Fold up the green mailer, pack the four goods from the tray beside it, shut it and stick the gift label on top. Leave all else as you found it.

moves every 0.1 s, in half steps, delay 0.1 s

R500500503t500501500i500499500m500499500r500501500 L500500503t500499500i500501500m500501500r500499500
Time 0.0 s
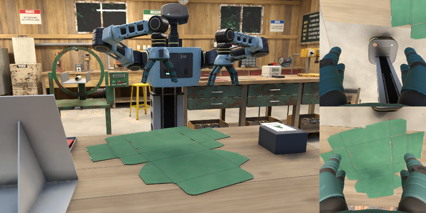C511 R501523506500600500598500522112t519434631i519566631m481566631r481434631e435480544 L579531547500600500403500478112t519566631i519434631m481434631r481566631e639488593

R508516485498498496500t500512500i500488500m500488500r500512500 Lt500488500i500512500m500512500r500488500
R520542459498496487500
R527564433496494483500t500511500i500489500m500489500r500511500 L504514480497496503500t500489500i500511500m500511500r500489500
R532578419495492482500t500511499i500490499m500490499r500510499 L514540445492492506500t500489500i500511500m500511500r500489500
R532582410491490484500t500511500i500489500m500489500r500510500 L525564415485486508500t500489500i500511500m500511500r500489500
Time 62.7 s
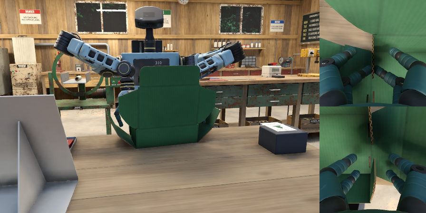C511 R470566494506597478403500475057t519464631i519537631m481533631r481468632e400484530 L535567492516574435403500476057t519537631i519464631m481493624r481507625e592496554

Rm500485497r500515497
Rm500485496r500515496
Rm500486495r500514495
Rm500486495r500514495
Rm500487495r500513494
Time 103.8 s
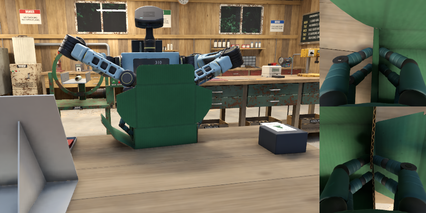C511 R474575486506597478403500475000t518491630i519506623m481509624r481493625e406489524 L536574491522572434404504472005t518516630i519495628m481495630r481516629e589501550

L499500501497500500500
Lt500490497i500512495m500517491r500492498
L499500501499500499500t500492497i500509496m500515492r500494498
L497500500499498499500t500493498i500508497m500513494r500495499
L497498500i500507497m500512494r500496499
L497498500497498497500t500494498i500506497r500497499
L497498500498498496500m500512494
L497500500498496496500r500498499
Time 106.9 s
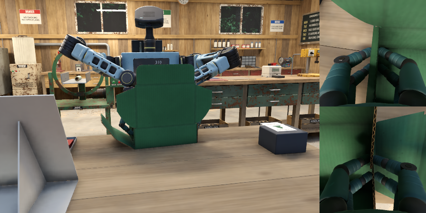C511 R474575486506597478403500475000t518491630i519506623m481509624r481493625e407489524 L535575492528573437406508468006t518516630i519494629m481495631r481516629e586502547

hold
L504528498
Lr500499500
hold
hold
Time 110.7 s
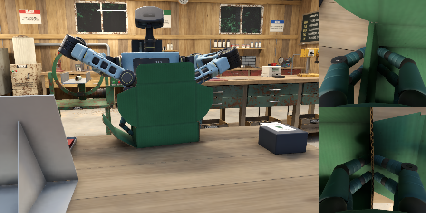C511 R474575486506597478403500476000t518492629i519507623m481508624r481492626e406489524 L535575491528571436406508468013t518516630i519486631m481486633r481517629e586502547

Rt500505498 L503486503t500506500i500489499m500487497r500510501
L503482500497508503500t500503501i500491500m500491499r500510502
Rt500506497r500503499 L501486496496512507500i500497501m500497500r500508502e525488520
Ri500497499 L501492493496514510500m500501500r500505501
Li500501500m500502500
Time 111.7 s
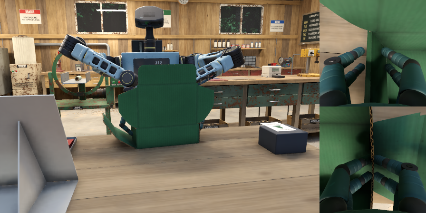C511 R474575486506597478403500476000t517493629i519508624m481508624r481492626e407489524 L536572490518571432403501476029t518523631i519477631m481477631r481532631e591501551

Lr500495500
Lr500495500
Lr500495500
Lr500495500
hold
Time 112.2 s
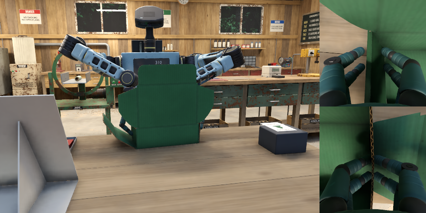C511 R474575486506597478403500476000t517493629i519508624m481508624r481492626e407489524 L536573490518571432403501476029t518523631i519477631m481477631r481529632e591501551

Lr500496499
Lr500496499
Lt500498500i500502500m500503500r500496499
L504502504501500499500t500495500i500505500m500505500r500498499
L507504507503500500500m500505500r500499500
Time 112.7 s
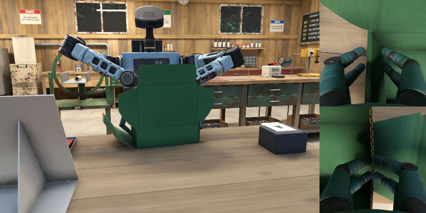C511 R474575486506597478403500476000t517493629i519508624m481508624r481492626e407489524 L536573490518571432403501476028t518522631i519478631m481478631r481528631e591501551

L507504507t500495500i500505500m500505500
L506502505t501500500i500505500m500505500r500499500
L503502503i500505500m500505500
Li500505500m500505500
Lt500499500i500505500m500505500
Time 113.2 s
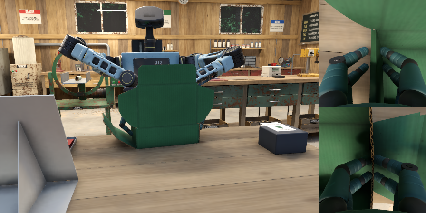C511 R474575486506597478403500476000t517493629i519508624m481508624r481492626e407489524 L537573491518572433403502476019t519520631i519485631m481485631r481527631e592501552

Li500505500m500505500
Li500505500m500505500
Li500505500m500505500
Li500500501m500505500
L499504501t499497499i500502499m500502499r500497499
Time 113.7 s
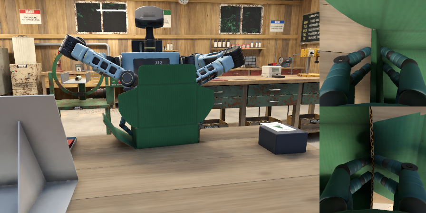C511 R474575486506597478403500476000t517493629i519508624m481508624r481492626e407489524 L537573491518572433403502476013t519520632i519491631m481491631r481527631e592501552

L499506501t499493498i500508496m500507496r500491498
L499508501t500489496i500513493m500512493r500485496
Lt500490496i500514493m500514493r500486496
L499504501t500491497i500512494r500490497
Ri500498499 Li500511495
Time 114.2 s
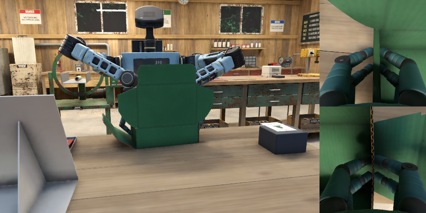C511 R474575486505597478403500475000t517493629i519508624m481508624r481492626e407489524 L537574491518572433403502476005t519516630i519495629m481495629r481516629e592502552

hold
hold
Ri500497499
Ri500496499 L497502503500498500500t500493498i500509496m500509496r500496499
Ri500497499 L496502502501498499500t500494498i500507497m500508497r500497499
L496502502501496496500t500495499i500507498m500507498r500498500
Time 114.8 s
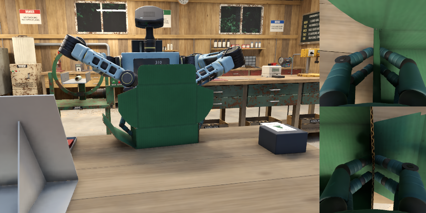C511 R474575486505597478403500475000t517494629i519509624m481508624r481492626e407489524 L537574491518572433403502475005t519516630i519495629m481495629r481517629e592502552

L496502502501496496500i500506498m500506498
L496502502501494496500r500499500
L497502500501494496500t500496499m500505498
L497502500501494496500i500505498
L497506500
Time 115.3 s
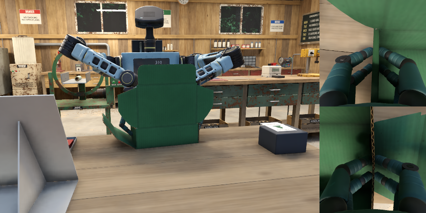C511 R474575486505597478403500475000t517494629i519509624m481508624r481492626e407489524 L537574491522572434404505473005t519516631i519495630m481495630r481517629e590501551

L497508500
L497510500
L497512500
hold
hold
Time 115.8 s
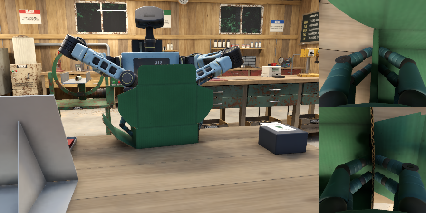C511 R474575486505597478403500475000t517494629i519509624m481508624r481492626e407489524 L537574491523572435404506472005t519516631i519495630m481495630r481517629e589502550

hold
hold
L497514500
L497516500
L499520501r500499500
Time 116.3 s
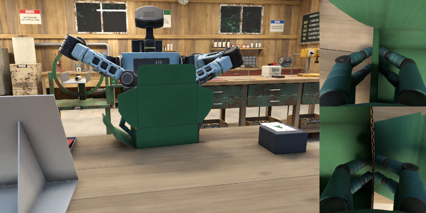C511 R474575486505597478403500475000t517494629i519509624m481508624r481492626e407489524 L537574491523572435404506472006t519516631i519495630m481495630r481517629e589502550

L500524500
L500524500
L500526500m500506497
L499528499
L499530499
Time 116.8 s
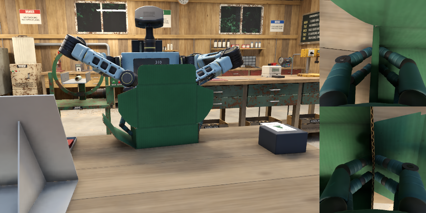C511 R474575486505597478403500475000t517494629i519509624m481508624r481492626e407489524 L537575491523574436404505472006t519516631i519494630m481494630r481517629e589502550

hold
hold
L501526499
hold
hold
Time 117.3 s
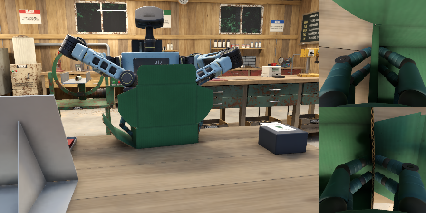C511 R474575486505597478403500475000t517494629i519509624m481508624r481492626e407489524 L537576491522575438404505472006t519516631i519494630m481494630r481517629e589502550

Rt500502499i500498500m500499500r500501500 L503514497t500493498i500511495m500511495r500495499
Rt500501500i500501500m500501500r500501500 L503506497t500490496i500515492m500516492r500491496
Rt500498500i500502500m500502500r500498500 L503504497i500516492r500491496
R499494501497500500500t500496500i500504500m500504500r500496500 L501504499
R497456513486500495500t501483500i500513503m500513503r500486502 Li500515492
R496414523473500492500t501471501i500528506m500528506r500472504
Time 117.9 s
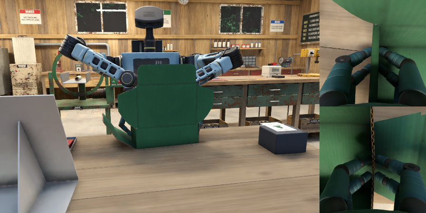C511 R474575486505597477403500475005t517491629i519512624m481511624r481490626e407489524 L537576491523575438404506472005t519515630i519495630m481495630r481516629e589502550

R490380526461502487500i500525506m500524506r500477505
R483368517458502484500t501485501i500515504m500516504r500483503e433452563
R471374488460504478500i500506501m500507501e417486563
R455388457466504475500r500496500e406520561
R436410430473504470500t500499500m500502500
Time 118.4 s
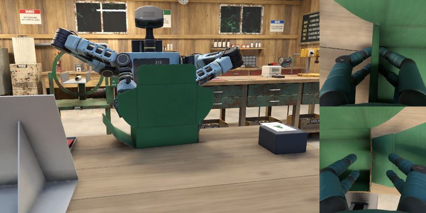C511 R471551488515587453403504476057t518463631i519537631m481536631r481464631e395481534 L537576491523575437404506472005t519516630i519495630m481495630r481516629e589502550

R418432414478504467500i500501500
R402462415488504462500r500499500
R386488423493504459500
R375518439500502457500
R370540454505502459500
